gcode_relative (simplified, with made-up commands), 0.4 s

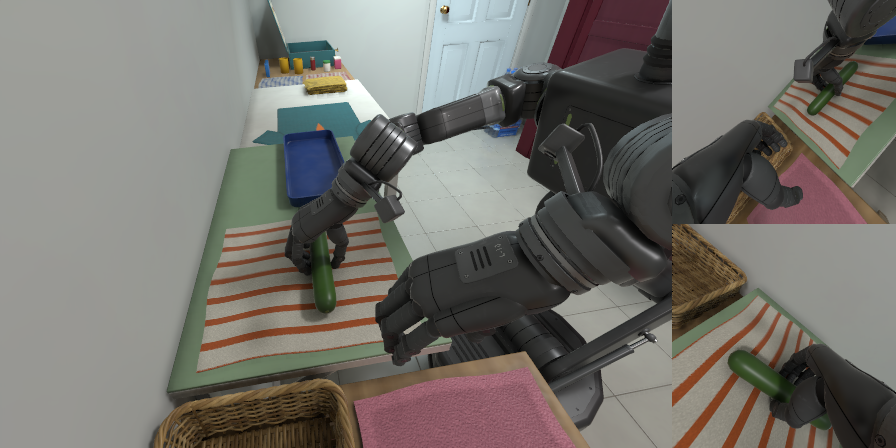R 639 2 882, 0 0 -100, 99 -13 0, 32, tips 15 22 124, 20 69 125, 4 70 125, -13 69 122, -28 67 109. L 558 213 975, 0 -1 -100, -91 40 0, 62, tips 15 -8 125, 21 -85 125, 4 -86 125, -12 -86 122, -28 -88 109. Base. Camera 695 354 1264, -19 -75 -64, -96 28 -5

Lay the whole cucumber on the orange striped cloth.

T1 G91 G1 X0.1 Y0.1 Z-0.5 A0.0 B0.0 C0.0 S38.1
T1 M100 (thumb) -0.1 -7.7 0.8
T1 M100 (index) 0.0 6.5 0.6
T1 M100 (middle) -0.1 5.2 0.6
T1 M100 (ring) -0.1 4.5 0.1
T1 M100 (little) -0.1 3.6 0.0
T2 G91 G1 X0.0 Y0.0 Z0.0 A0.0 B0.0 C0.0 S62.7
